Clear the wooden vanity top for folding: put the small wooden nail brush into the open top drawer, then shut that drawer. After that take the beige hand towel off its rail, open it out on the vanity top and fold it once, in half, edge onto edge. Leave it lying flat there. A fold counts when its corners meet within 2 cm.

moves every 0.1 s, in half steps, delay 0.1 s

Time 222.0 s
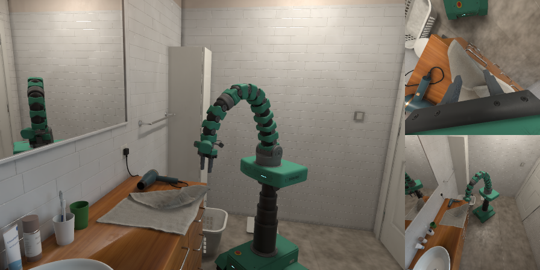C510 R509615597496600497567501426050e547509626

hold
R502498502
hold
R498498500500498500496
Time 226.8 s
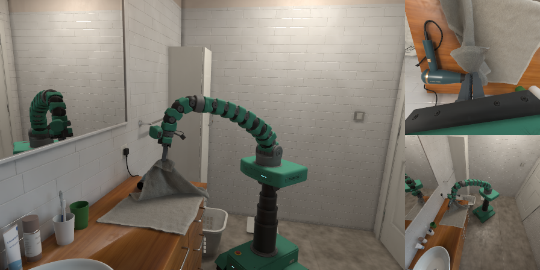C510 R450599593486599493511495401004e514526622

R475492561496532500500
R479494559496532500500
R481498559496530500500
R483504557498528500500
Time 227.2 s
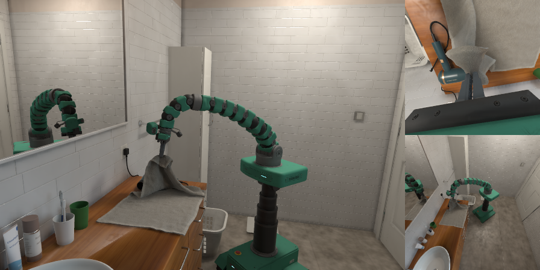C510 R445598606484599493487491401004e512526631

R487508553498526500500
R489512553498526500500
R491514553498526500500
R492512544498522500500
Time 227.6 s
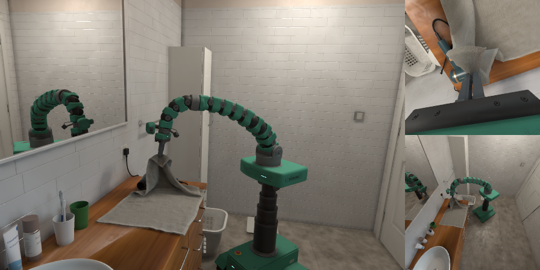C510 R443602618484598495467489406004e510526638

R494508534498516500500
R497504520500510500500
hold
R502496500
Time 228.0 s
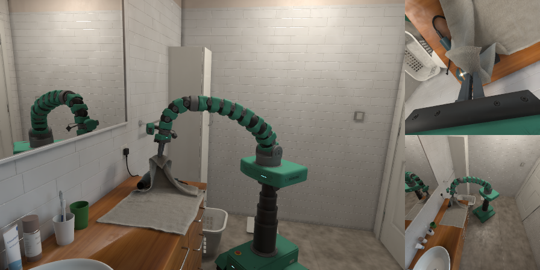C510 R441603622483598495460489409004e509527640

hold
hold
hold
hold
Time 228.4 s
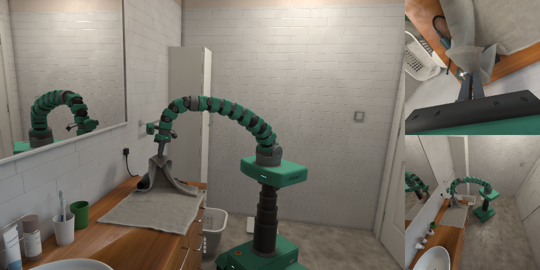C510 R442603622483598496460489409004e510527640

hold
hold
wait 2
R496492494496508502500
R489486485492516504500
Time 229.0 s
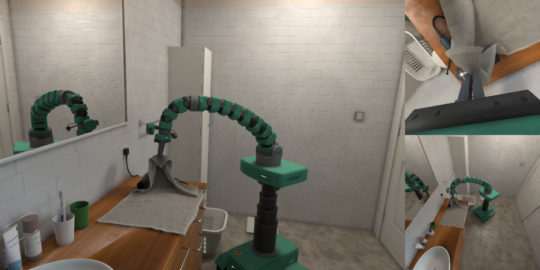C510 R441603622483598495459489409004e510527640

R483480475490522509500
R476478471489528511500
R474476469487530511500
R474476467485530511500
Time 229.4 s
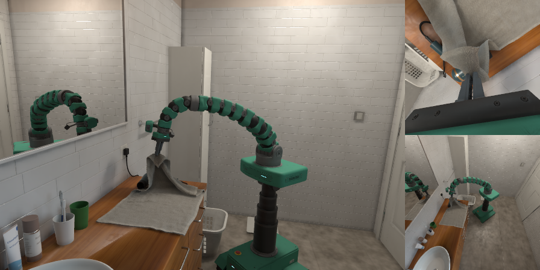C510 R438600617477597492446480418004e510527638

R474476465485532511500
R472478463485532513500
R472484457483528513500e503504484
R473486451481526513500e505504484
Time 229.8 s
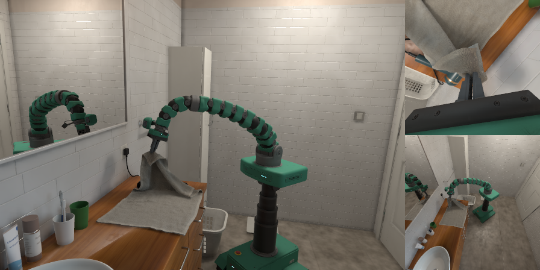C510 R430595608466593487430465438004e511528633

R473490447479526513500
R473494441477524515500
R473502439475522515500
R472506435475520517500
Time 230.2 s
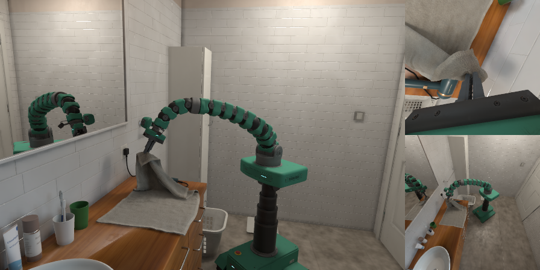C510 R425594598456588481424452456004e511531629

R474518431473520518500
R478526425471518516500
R478536421471514518500
R478548419471512518500
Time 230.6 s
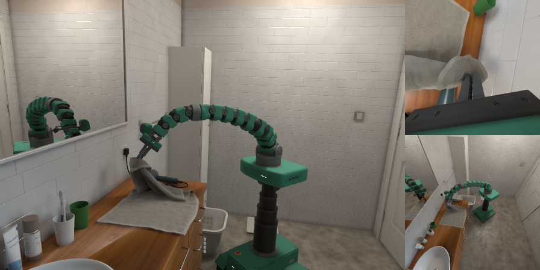C510 R418599580442576471426436482004e512541620

R481556417469510518500
R483558413471508518500
R485556413471506516500
R485560411473502516500
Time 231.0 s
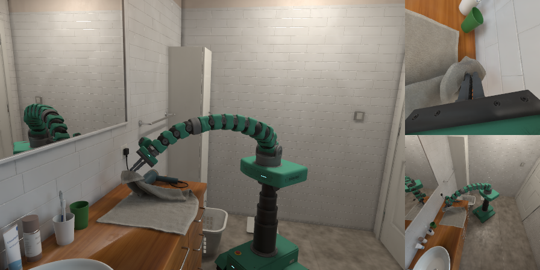C510 R414612561431561461433426502004e511557610

R486556419475502515500
R490554424477500513500
R492546434481498511500
R495542442484498507500
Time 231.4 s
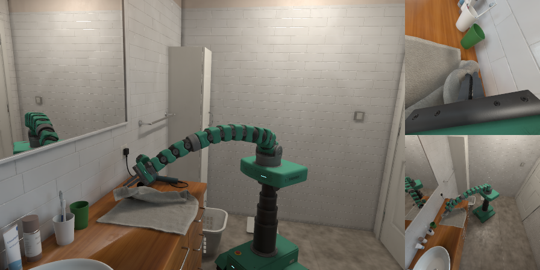C510 R410624544425547452440422517004e508574602

R493532444486498507500
R491528452488498509500
R494524458492498506500
R494516468494498504500
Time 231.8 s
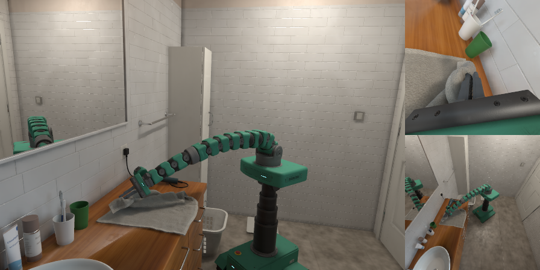C510 R409632533425539448443421523004e508592596

R497508482
hold
hold
R500498502
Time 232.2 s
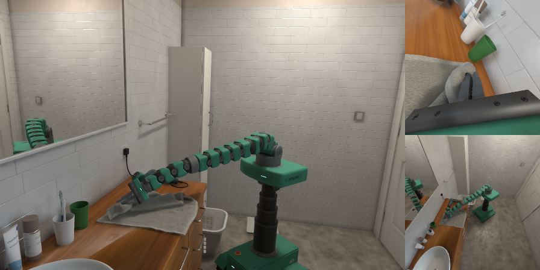C510 R408634529424537446444421524004e508599595

hold
hold
hold
hold
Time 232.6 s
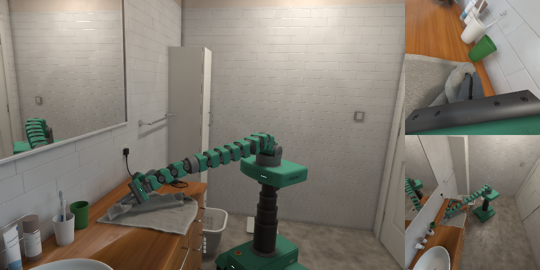C510 R408635529424538446444421524004e508599595

hold
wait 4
R502502504502500498500
R502508506504500496500
R504510506506500496500
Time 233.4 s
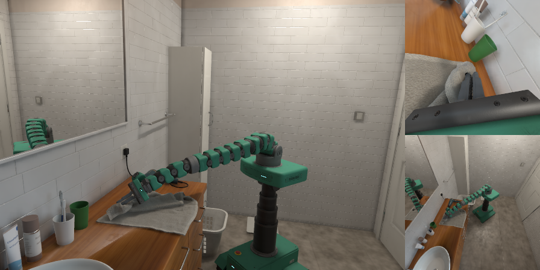C510 R408635530425539447443421523004e508600596

R504510506508500496500
R504508506508500496500e498498500
R504508506506498496518e494488504
R504502506
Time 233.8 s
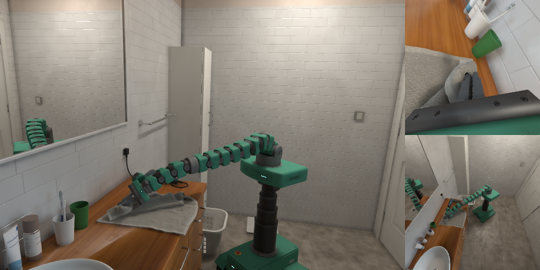C510 R409639531426544449440422518004e508599596

R502498502
hold
R502494502502500500500
R506478506504500500500
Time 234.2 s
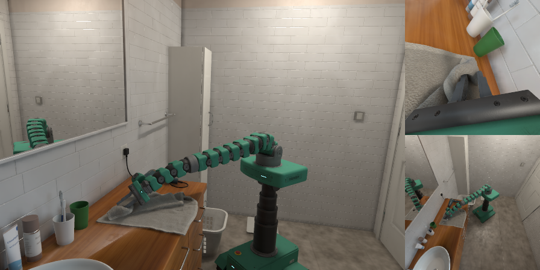C510 R409639531427545449440422517022e507599596

R513460511506498498500
R521448517508498496500
R525446521510500491500
R538450528513500485500
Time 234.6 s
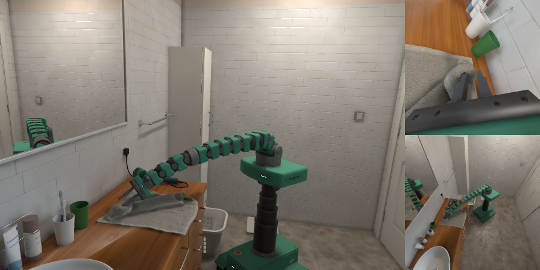C510 R411633533428548450438422514022e508585597

R548456539515500477500
R557456545517502473500
R561464547518504471500
R561464549518504471500
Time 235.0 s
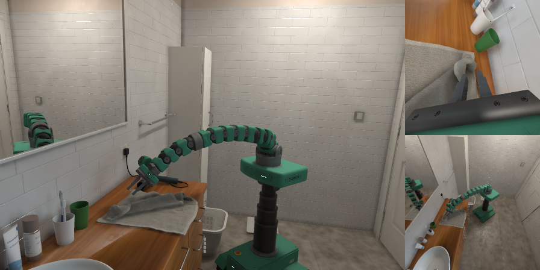C510 R422623541436563455428431507022e513564599

R559464549518504471528
R561472549518504471500e513438515
R561478549518506471500e511446511
R561486549518508469500e508460508
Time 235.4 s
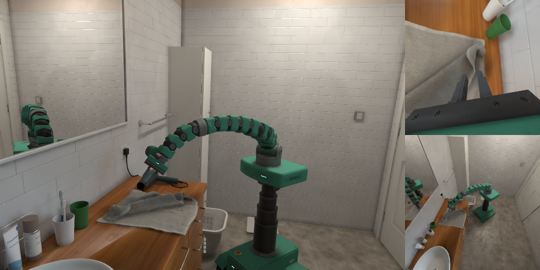C510 R435616551450579465415447501022e518548603

R559492547516510469500
R555496549514510469500
R552498543513510473500
R540500534511508477500
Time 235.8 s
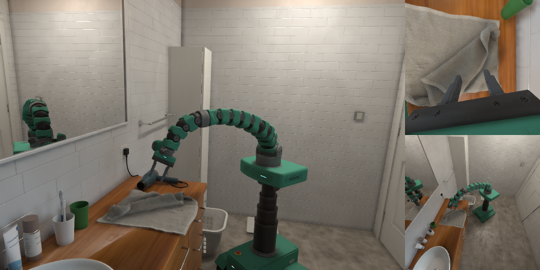C510 R448614561466591478406466501050e520540606

R529498524509506483500
R515500515
hold
R500498502502500498500
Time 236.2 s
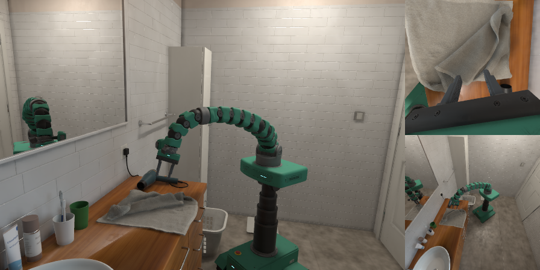C510 R455615566476596484403476504050e521538607

hold
hold
R504500498502492500486
R506504496504484502500
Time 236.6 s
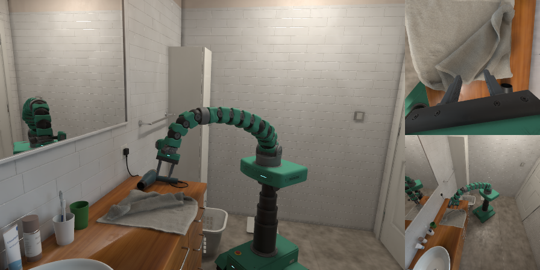C510 R455615566477596485403477504050e520538606

R510508495506476504500
R512508493506470504500
R514510493508468504500
R514512495508466504500
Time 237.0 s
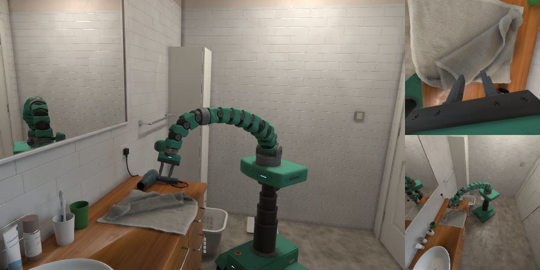C510 R456617565478596485404475486036e520538606

R514512495508466504500
R512510495508466504500
R512508493508466504500
R510508495506468504500
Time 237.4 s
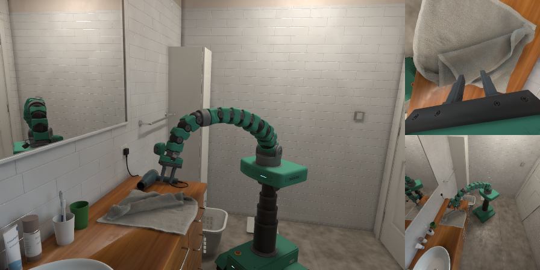C510 R459620564479597486414475457036e521539605

R510508493506468504500
R512508493508466504500
R512508493508466504500
R512508495508466504500
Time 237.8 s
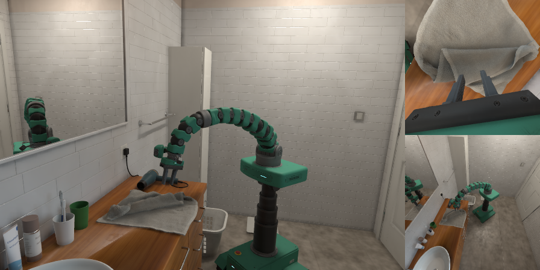C510 R461623562480597486426476437036e521539604

R510510497508466504500
R510510495508466504500
R510508495508466504500
R512508493508466504500
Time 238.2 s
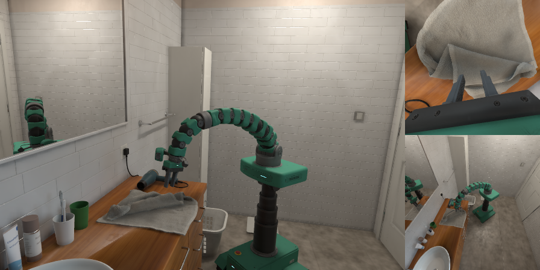C510 R463625561481597487446479419036e521540603

R512508495506468504500
R510508495506468504500
R510508495508466504500
R512510493508466504500
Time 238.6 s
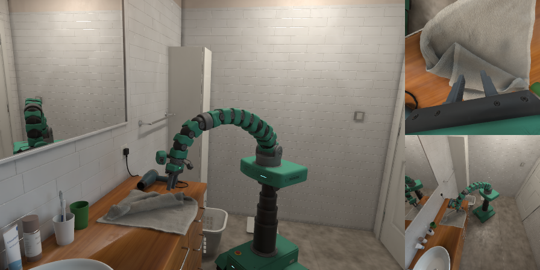C510 R465628560481597488472483405036e522541601

R512510493508468504500
R512508495508468504500
R512510495508466504500
R512510495508466504500
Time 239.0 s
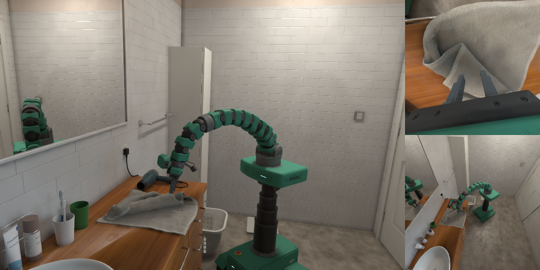C510 R468631558481598490498489401036e523542599

R512512495508466504500
R512510495508466504500
R512510493508468504500
R512510493506470502500
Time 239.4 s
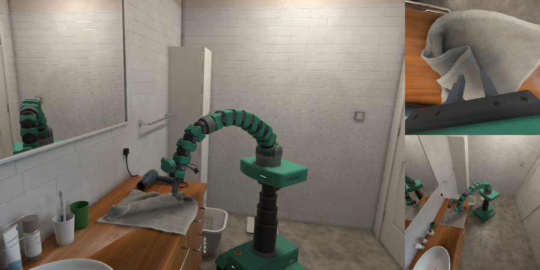C510 R470634557481598492524496403036e524543597

R510508495504476502500
R506504498504484502500
R504500498502492502500
hold
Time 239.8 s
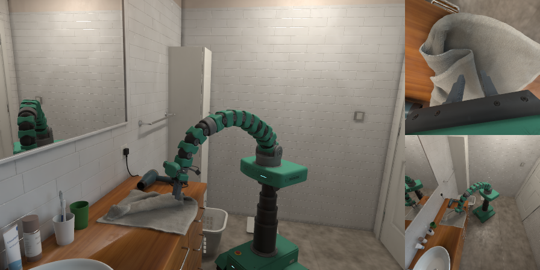C510 R471636556481598492540501408036e525544596

hold
hold
R502508502
R502520502
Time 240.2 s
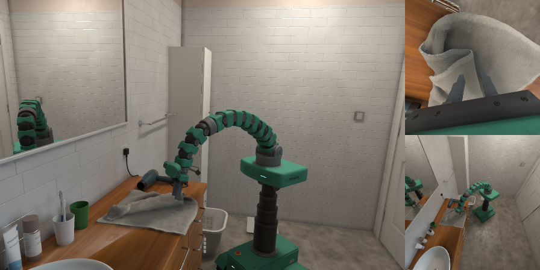C510 R471636556480598492540500408036e525544596

R500526502
R500524502
R500522502
R500522500
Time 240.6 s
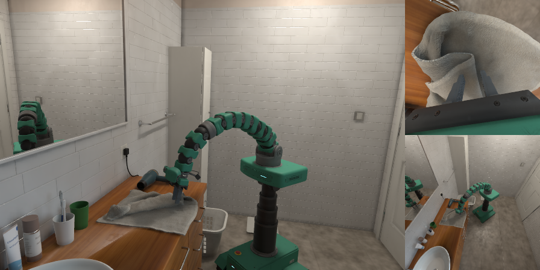C510 R472643556481598492540501408036e524548595

R500522500
R500518500
R500508502
R500504502
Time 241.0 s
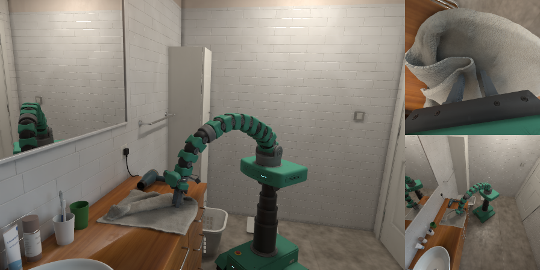C510 R471647556480598492540501408036e523551595

hold
R500502500500498500464
hold
hold
hold
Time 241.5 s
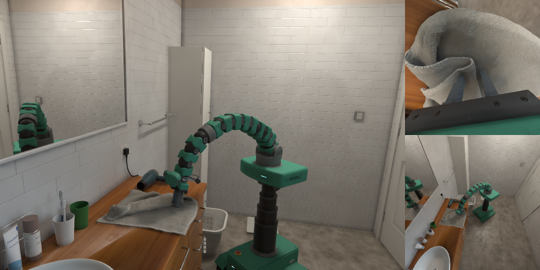C510 R471647556480598492541501409036e523551594

hold
hold
hold
hold
hold
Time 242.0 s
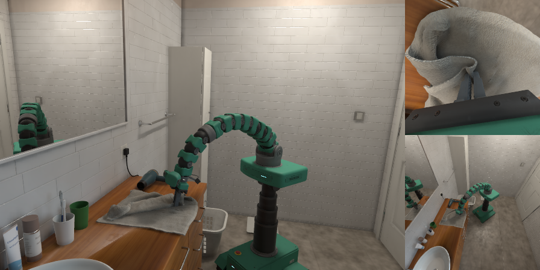C510 R471647557480598492541501409007e523551595

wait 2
R506486494500502498500
R511470487500504498500
R511462485498506500500
R509464487
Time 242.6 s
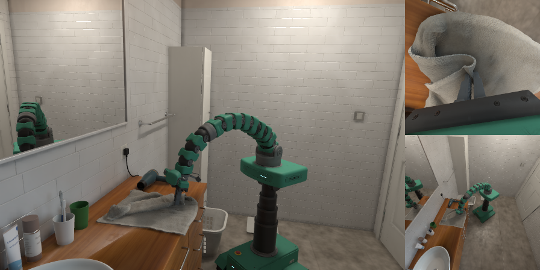C510 R473642554480598492538500408007e525548594

R506478494500502500500
R504490498
hold
R502498502
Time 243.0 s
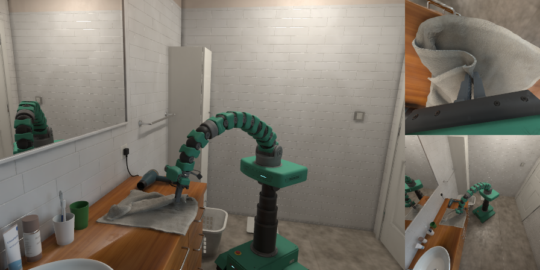C510 R473640553480598492537500407007e526546593

hold
hold
hold
R511490487500506500500
R521484475500512502500
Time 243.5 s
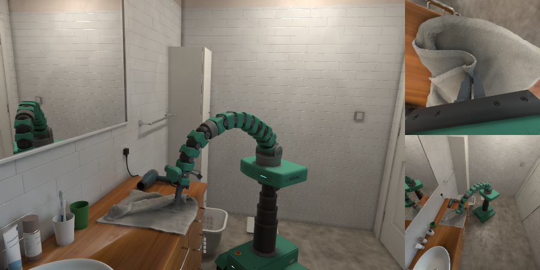C510 R474639552480598493535500406007e526546593

R526482469500514502500
R526484469498516502500
R526492467498516502500
R526502467500514502500
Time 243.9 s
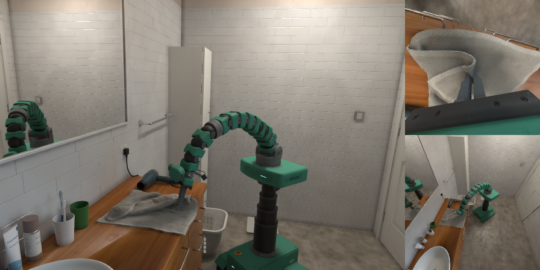C510 R480637545478597495525500403007e532545587

R520514471500512502500
R517518475498512502500
R515516477498512502500
R515514477498510502500
